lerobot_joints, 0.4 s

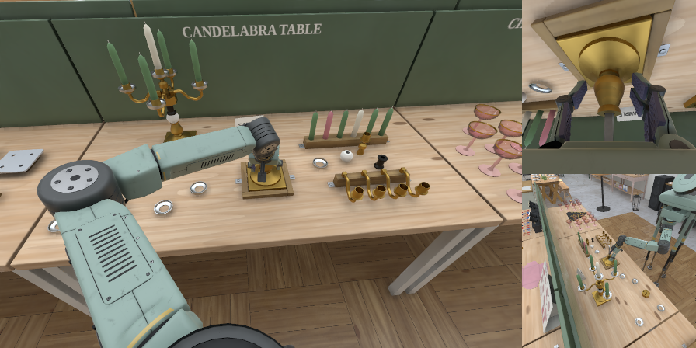R joints -29 94 96 107 114 64 122, 782 -260 806, 46 -24 -85, 46 89 0, 72. Torso joints 617. Base. Camera 232 -30 1350, 67 -26 -70, -36 -93 0
{"j1.pos": -28.6, "j2.pos": 94.2, "j3.pos": 96.0, "j4.pos": 106.9, "j5.pos": 114.3, "j6.pos": 64.4, "j7.pos": 121.8, "grip.pos": 60, "t1.pos": 616.9, "forward.pos": 0.0, "left.pos": 0.0, "turn_left.pos": 0.0}

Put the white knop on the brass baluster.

{"j1.pos": -32.2, "j2.pos": 97.4, "j3.pos": 93.0, "j4.pos": 115.1, "j5.pos": 112.2, "j6.pos": 67.4, "j7.pos": 118.1, "grip.pos": 60, "t1.pos": 617.0, "forward.pos": 0.0, "left.pos": 0.0, "turn_left.pos": 0.0}
